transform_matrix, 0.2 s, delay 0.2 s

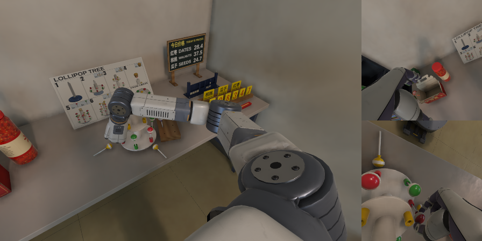R 639 -275 113, 76 -25 -60, -39 56 -73, 11, tips 14 30 124, 15 66 125, 6 45 62, -10 43 56, -22 42 51. L 624 80 547, 0 0 -100, -100 0 0, 96, tips 15 12 123, 21 -106 124, 4 -106 125, -13 -107 122, -28 -104 102. Base. Head -48 42. Camera 106 -63 631, 50 -56 -67, -75 -66 0
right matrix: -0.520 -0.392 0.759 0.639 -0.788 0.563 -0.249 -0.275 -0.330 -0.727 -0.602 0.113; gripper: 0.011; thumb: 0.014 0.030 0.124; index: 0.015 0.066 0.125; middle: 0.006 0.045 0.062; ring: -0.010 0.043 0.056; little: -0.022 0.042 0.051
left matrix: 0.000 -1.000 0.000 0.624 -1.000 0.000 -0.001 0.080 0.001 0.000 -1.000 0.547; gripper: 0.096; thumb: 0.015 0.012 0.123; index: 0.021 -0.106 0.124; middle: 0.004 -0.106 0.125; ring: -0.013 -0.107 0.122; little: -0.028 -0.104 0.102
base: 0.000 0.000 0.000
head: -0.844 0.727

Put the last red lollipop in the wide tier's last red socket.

right matrix: -0.512 -0.375 0.773 0.637 -0.792 0.553 -0.257 -0.274 -0.331 -0.744 -0.580 0.113; gripper: 0.000; thumb: 0.014 0.038 0.122; index: 0.016 0.058 0.123; middle: 0.006 0.045 0.063; ring: -0.011 0.042 0.056
left matrix: 0.000 -1.000 0.000 0.623 -1.000 0.000 -0.001 0.080 0.001 0.000 -1.000 0.547
head: -0.841 0.727
